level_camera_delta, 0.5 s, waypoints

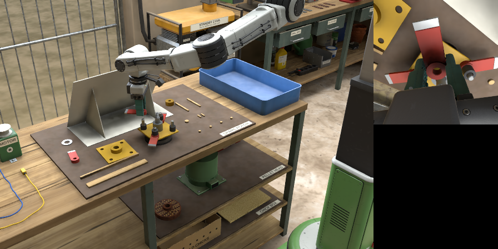R -187 771 1447, 0 100 0, 12 0 99, 30. Base. Camera 903, 0 50 87, 100 1 0

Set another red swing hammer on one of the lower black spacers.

R499512500500501501489 B500500500
